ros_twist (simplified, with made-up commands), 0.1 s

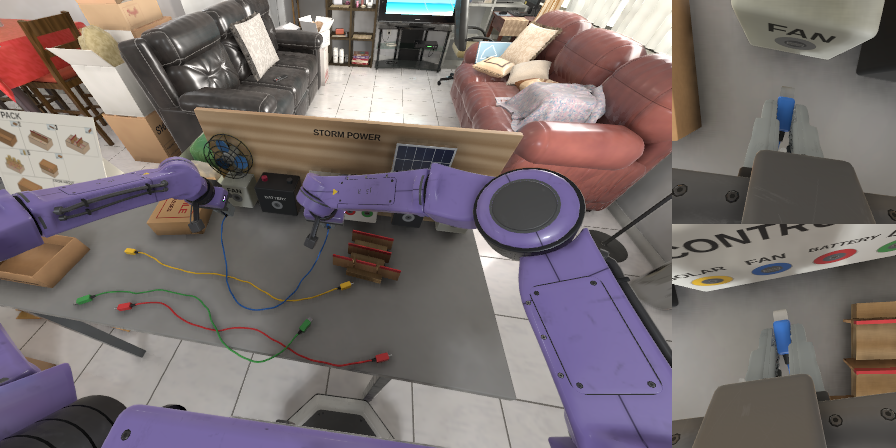R 582 79 87, 42 -2 -91, -5 -100 0, 14. L 597 388 87, 42 -2 -91, -5 -100 0, 14. Base. Camera 127 9 616, 65 7 -76, 11 -99 0

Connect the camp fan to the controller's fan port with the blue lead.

right_twist: {linear: {x: 0.072, y: -0.005, z: 0.002}, angular: {x: 0.00, y: 0.00, z: 0.00}}
right_gripper: {position: 0.000}
left_twist: {linear: {x: 0.065, y: 0.001, z: 0.001}, angular: {x: 0.00, y: 0.00, z: 0.00}}
left_gripper: {position: 0.000}
cmd_vel: {linear: {x: 0.000, y: 0.000}, angular: {z: 0.00}}
